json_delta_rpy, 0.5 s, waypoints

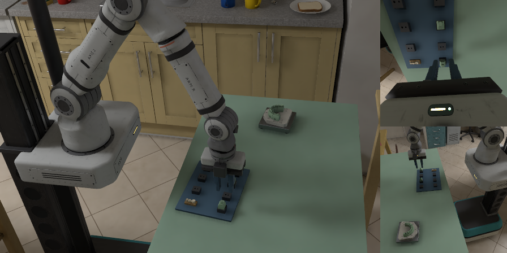R 500 -96 83, 1 1 -100, 100 -9 1, 26. Base. Camera 657 -979 968, -21 77 -60, 98 21 -8

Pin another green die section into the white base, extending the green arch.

{"arm": {"position": {"x": -4.7, "y": -18.4, "z": -17.4}, "rotation": {"roll": -0.4, "pitch": 0.1, "yaw": -2.3}}, "base": {"forward": 0.2, "left": 0.0, "turn_left": 0.0}}
